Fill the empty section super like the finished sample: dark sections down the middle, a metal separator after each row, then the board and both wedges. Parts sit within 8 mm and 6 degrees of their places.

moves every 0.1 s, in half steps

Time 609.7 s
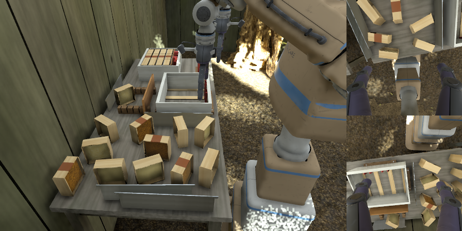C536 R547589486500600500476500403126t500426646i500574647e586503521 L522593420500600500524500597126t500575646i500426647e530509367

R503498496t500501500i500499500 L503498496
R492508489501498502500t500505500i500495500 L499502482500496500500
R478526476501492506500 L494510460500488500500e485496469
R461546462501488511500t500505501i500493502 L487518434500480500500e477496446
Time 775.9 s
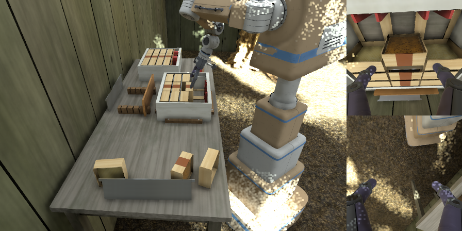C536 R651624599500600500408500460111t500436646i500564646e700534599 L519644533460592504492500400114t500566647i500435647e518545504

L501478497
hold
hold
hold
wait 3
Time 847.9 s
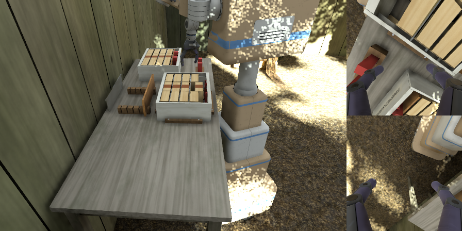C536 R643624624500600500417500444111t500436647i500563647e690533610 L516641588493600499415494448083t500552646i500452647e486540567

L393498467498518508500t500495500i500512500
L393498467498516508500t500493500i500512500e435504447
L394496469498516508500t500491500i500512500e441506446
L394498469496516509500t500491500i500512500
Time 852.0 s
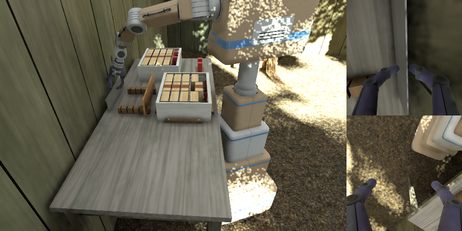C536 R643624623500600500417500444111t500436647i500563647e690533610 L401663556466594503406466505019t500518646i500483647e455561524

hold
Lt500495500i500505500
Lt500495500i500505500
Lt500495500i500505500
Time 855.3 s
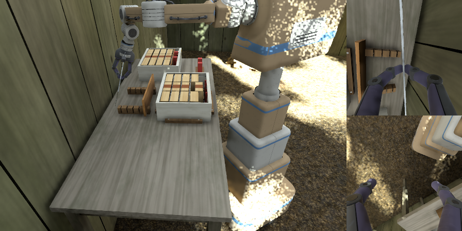C536 R649624616500600500429500430111t500436647i500563647e698533612 L427623507466594496407465489000t500506645i500493646e484544465

B469472537
B477481527
B488491514
hold
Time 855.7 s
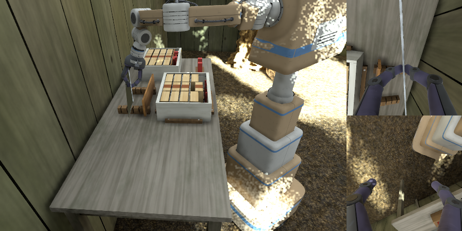C536 R653624613500600500436500423111t500436647i500563647e701533613 L443622483466594493408465480000t500506645i500492646e500544449

hold
hold
hold
hold
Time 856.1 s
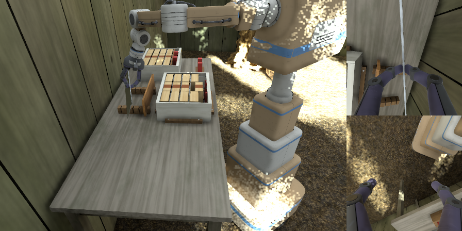C536 R652624613500600500436500423111t500436647i500563647e701533613 L442623482466594493408466480000t500506645i500493646e500544449

hold
hold
Lt500487494i500523487
hold
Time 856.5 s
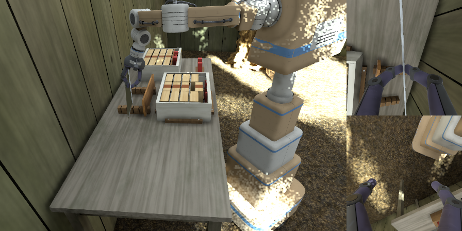C536 R652624613500600500436500423111t500436647i500563647e701533613 L443623482466594493408466479000t500506645i500493646e500544449

hold
L516494512502502495500
L531494531502502487500
L546496555503504480500
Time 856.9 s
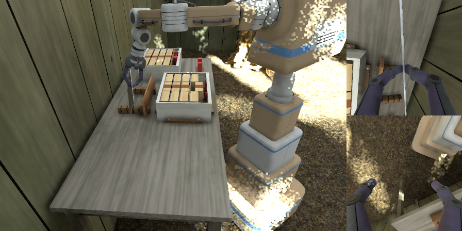C536 R652624613500600500436500423111t500436647i500563647e701533613 L445623485471595494407470480000t500506645i500493646e500543451

L557496571503506473500
L567494577504508470500e493482567
L572494577505508472500e497476565
L573494572505506477500e500476555
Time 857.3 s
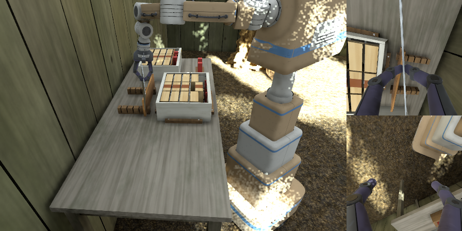C536 R652624613500600500436500423111t500436647i500563647e701533613 L459623502490599498402489484000t500506645i500493646e498540463

L578494567504506482500e502482545
L583496564502508487500e502488538
L588496561501508493500
L590496556501508497500e504486532
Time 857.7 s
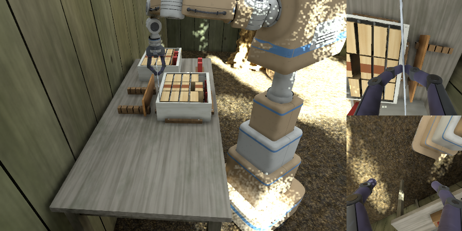C536 R652624613500600500436500423111t500436647i500563647e701533613 L476623516499600499401499489000t500506645i500493646e499537470

L594496551501508497500e504486528
L596496543501508497500e505488529
L596496539502508499500
L600496532502508499500
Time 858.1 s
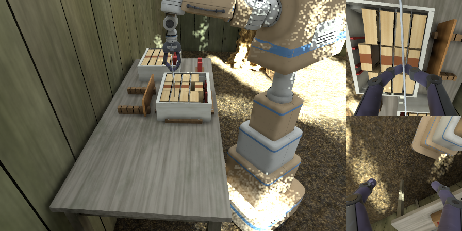C536 R652624613500600500436500423111t500436647i500563647e701533613 L496623526499600500400499496000t500506645i500493646e500534476

L601496527501508497500e510490543
L602496520499508498500e512484546
L605496513500510500500e515484549
L605498504502510499500e516490546
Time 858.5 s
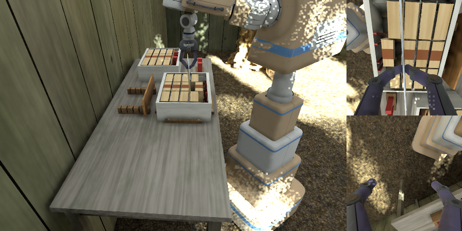C536 R652624613500600500436500423111t500436647i500563647e701533613 L517623531499600500400499502000t500506645i500493646e502531485

L602498499501510497500
L583496498
L562496496499504498500
L537498496499504498500
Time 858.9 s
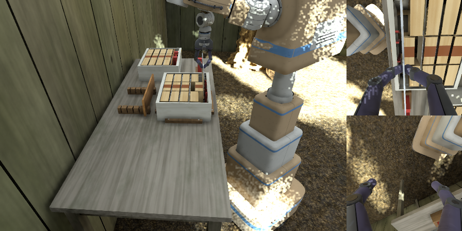C536 R653624613500600500436500423111t500436647i500563647e701533613 L536623531499600500400499507000t500506645i500493646e505530494

L514498497
hold
hold
hold
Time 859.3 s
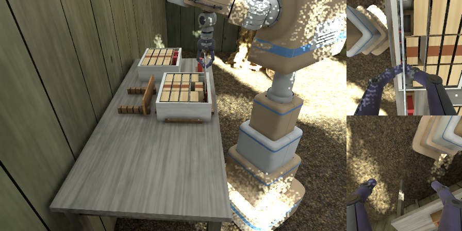C536 R653624613500600500436500423111t500436647i500563647e701533613 L537623531500600500400500508000t500506645i500493646e506530495

hold
L500498496
hold
L500498496
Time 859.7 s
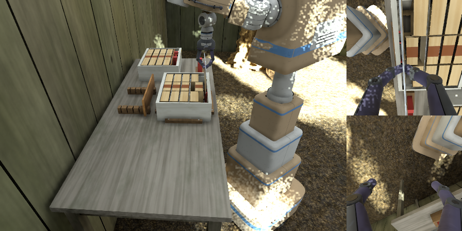C536 R653624613500600500436500423111t500436647i500563647e701533613 L537623531500600500400500508000t500506645i500493646e506531495

hold
hold
L501498497
L501508502496500500500
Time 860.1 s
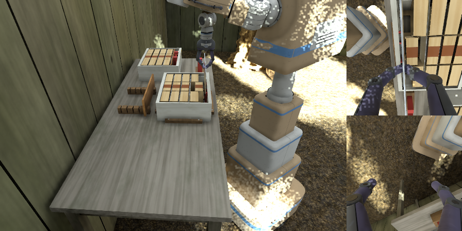C536 R653624613500600500436500423111t500436647i500563647e701533613 L537623531500600500400500508000t500506645i500493646e506531495

L500520504491500500500
L501522506489500501500
L500522504491500500500
L501540502496500500500
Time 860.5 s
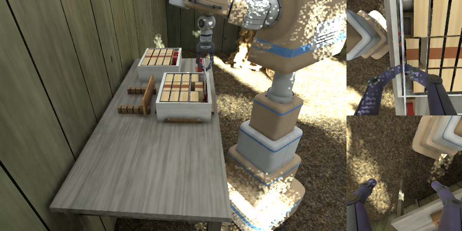C536 R653624613500600500436500423111t500436647i500563647e701533613 L537628532500600493400500508000t500506645i500493646e508534501

L502562499
L501562502
L500548504
L501540497506500499500
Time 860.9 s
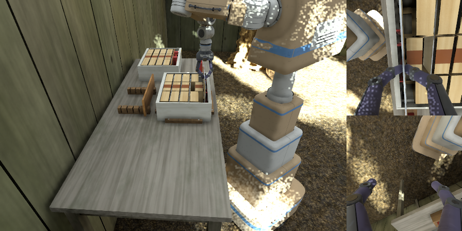C536 R653624613500600500436500423111t500436647i500563647e701533613 L537641533500600491400501508000t500506645i500493646e508543504

L500538488513500500500
L496526489514500508500e498516496
L493514495508500519500
L491508496504500525500
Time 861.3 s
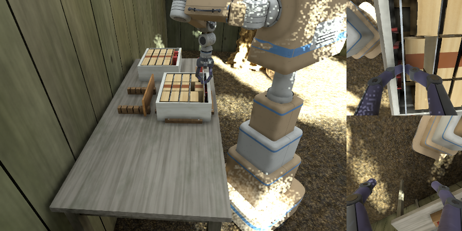C536 R652624613500600500436500423111t500436647i500563647e701533613 L536648532494600499401494508000t500506645i500493646e508546504

L491508496505500527500
L492508498506502524500
L494508497503502519500
L497510495500500500500
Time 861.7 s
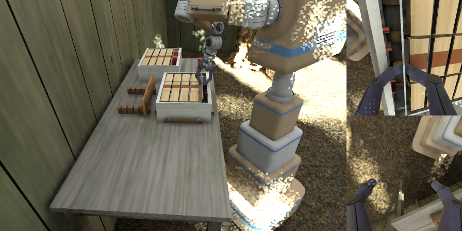C536 R653624613500600500436500423111t500436647i500563647e701533613 L533650532477597502403477509000t500506645i500493646e513549511

L503512496499500482500
L504514498498500476500
L503516496498500476500
L501510497500500484500
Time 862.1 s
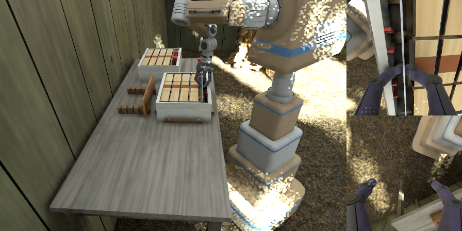C536 R653624613500600500436500423111t500436647i500563647e701533613 L534654532492600501401492509000t500507645i500493646e508551504

L501502497501500493500
hold
hold
L502498499501500515500t500490495i500518491
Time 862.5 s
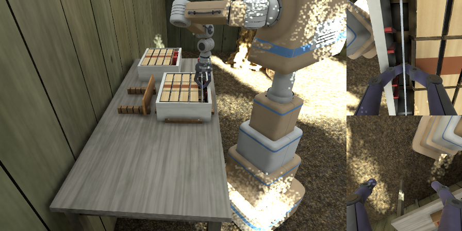C536 R653624613500600500436500423111t500436647i500563647e701533613 L534654531495600501400495509000t500507645i500493646e507551501

L501492497502500529500t500497498i500506497
L501484497504500532500t500501500i500499500
L497476499504500528500t500503500i500497500
L493478499502500520500t500505500i500495500
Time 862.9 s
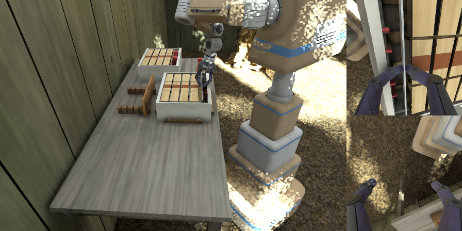C536 R653624614500600500436500423111t500436647i500563647e701533613 L533651532476597503403476508002t500509646i500491646e513550511

L490488499500500512500t500518500i500483500
L488494500t500528500i500472500
L486498499501500502500t500529500i500470500
L486500499t500519500i500479500
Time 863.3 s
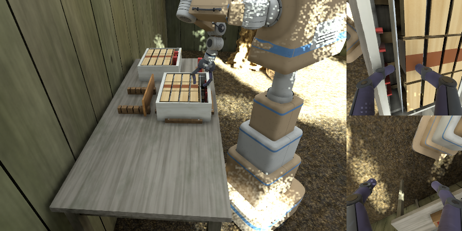C536 R653624613500600500436500423111t500436647i500563647e701533613 L531650532471596503405471508050t500535646i500468647e514549513

L487500498
L487502498i500492500
L486504499i500493500
L484508500501500502500
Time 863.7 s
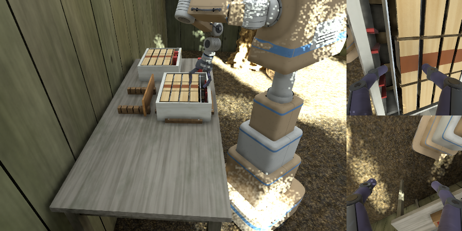C536 R653624613500600500436500423111t500436647i500563647e701533613 L527650532471596503405471508069t500543646i500458646e512549510

L483512498500500504500i500496500
L483508498
L481506499
L484500500i500500501
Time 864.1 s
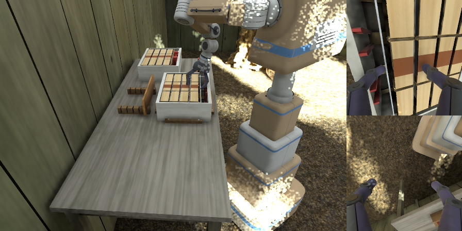C536 R653624613500600500436500423111t500436647i500563647e701533613 L524652533469595503405469508072t500543646i500455646e511551509

L489496497502500499500i500502500
L499480498501500493500i500503500e488478486
L508464498499500485500i500504500
L510460497498500476500
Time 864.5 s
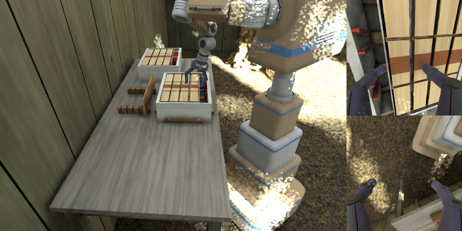C536 R653624613500600500436500423111t500436647i500563647e701533613 L523649533475597503404475508071t500543646i500456647e509547505

L507462496497500470500i500501500
L505464497498500467500
L503468496497500470500
L502480499499500482500
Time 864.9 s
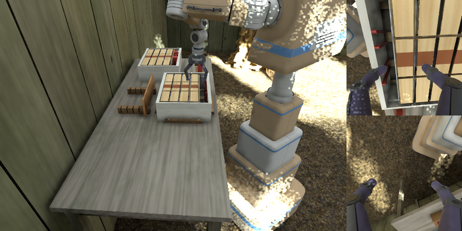C536 R653624613500600500436500423111t500436647i500563647e701533613 L525642532497600501400497508070t500543646i500457647e503542494

L502492499
hold
hold
hold
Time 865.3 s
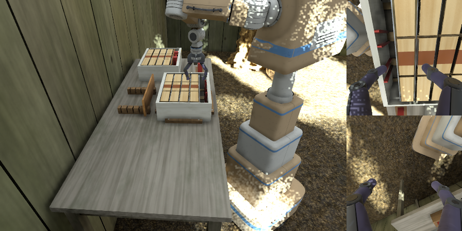C536 R653624613500600500436500423111t500436647i500563647e701533613 L525641532500600501400500508070t500543646i500457647e503542492

B498505496
B494515490
B489525482
B486534476
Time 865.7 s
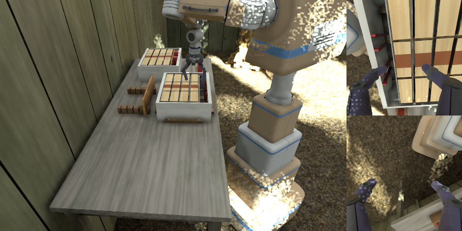C536 R652624606500600500433500426111t500436647i500563647e701532606 L522641530499600501401499512070t500543646i500457647e499542491

B483541471
B481546467
B480550464
B480551464
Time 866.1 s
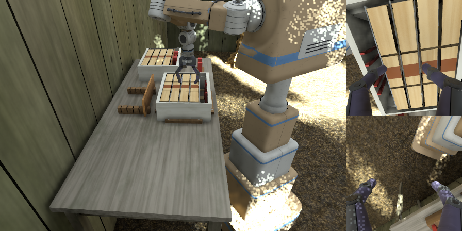C536 R650624586500600500426500433111t500436647i500563647e698533582 L512641523500600501402499522070t500543646i500457647e486542487

B479552464
B481547467
B484540472
B486534476
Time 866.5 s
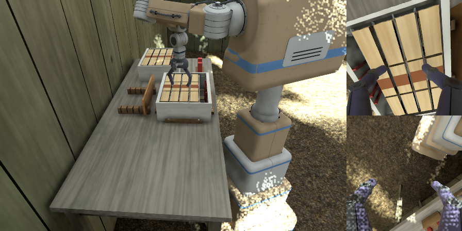C536 R645624567500600500420500440111t500436647i500563647e693533558 L501641517500600501405500531070t500543646i500457647e473542484

B490524483
B494513490
hold
hold
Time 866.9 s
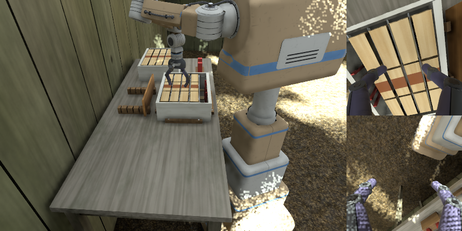C536 R644624562500600500418500442111t500436647i500563647e691533549 L500641517500600501406500534070t500543646i500457647e468542484

hold
hold
hold
hold
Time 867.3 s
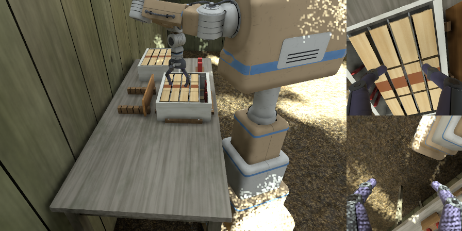C536 R644624562500600500418500442111t500436647i500563647e691533550 L500641517500600501406499534070t500543646i500457647e468542484

hold
hold
L476498511500496500500t500489500i500511500
L446498523500490500500t500488500i500512500
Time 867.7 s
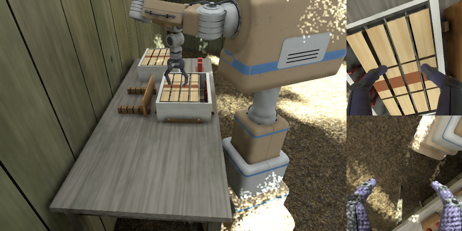C536 R644624562500600500418500442111t500436647i500563647e691533550 L496641518500600501405499532061t500538646i500461647e468542483

L421498534500486500500t500488500i500512500
L407498542500484500500t500488500i500512500
L401498545500484500500t500492500
L399498544500482500500t500495499i500508499
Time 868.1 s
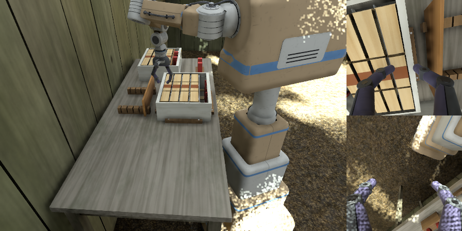C536 R644624562500600500418500442111t500436647i500563647e691533550 L476641528501600500402501520034t500525646i500474647e467542482

L400496546501482502500t500496500i500504500
L406500545499484503500t500495499i500506498
L425516534499486503500t500490497i500514495
L447530524501490502500t500498499i500504499
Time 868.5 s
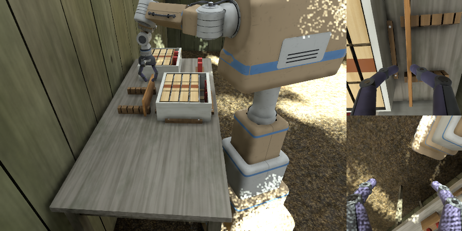C536 R644624562500600500418500442111t500436647i500563647e691533550 L458644536501600499400501509017t500518644i500484644e472547489

L474522510t500494498i500510497
Lt500505502i500494503
L501498497t500504502
hold
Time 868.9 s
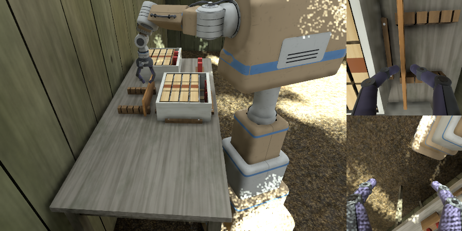C536 R644624562500600500418500442111t500436647i500563647e691533550 L455646537500600500400500508023t500521646i500481646e474550491

hold
hold
L503496496
L504508498
L508528502
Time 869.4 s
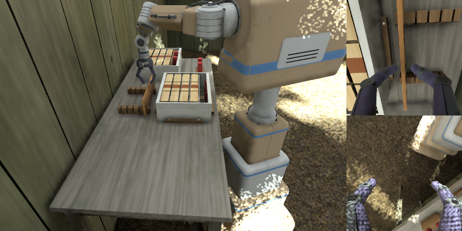C536 R644624562500600500418500442111t500436647i500563647e691533550 L456648538500600500400500508025t500521646i500480646e475551492

L509540504
L505538502501500502500e526546518
L504526498
L502512495
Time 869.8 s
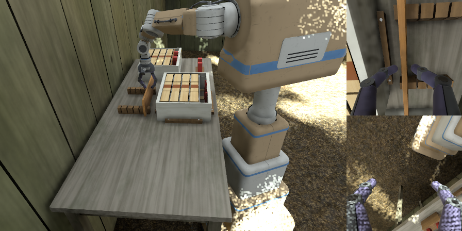C536 R644624562500600500418500442111t500436647i500563647e691532550 L456655539500600500400500508025t500521646i500480646e479558494

hold
hold
Lt500495500i500504500
hold
Lt500495500i500505500
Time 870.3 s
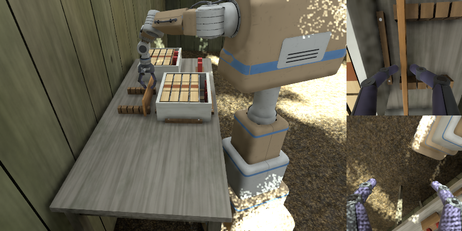C536 R644624562500600500418500442111t500436647i500563647e691532550 L456656539500600500400500508022t500519646i500481646e479559494

Lt500495500i500505500
Lt500495500i500504500
Lt500495500i500505500
Lt500495500i500505500
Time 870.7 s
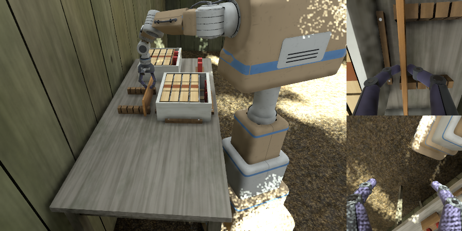C536 R644624562500600500418500442111t500436647i500563647e691532550 L456655539500600500400500508010t500513646i500486647e479559494

Lt500497498i500505498
Lt500489495i500516493
Lt500482490i500527485
L503482496t500479489i500529483
L503458496i500530483
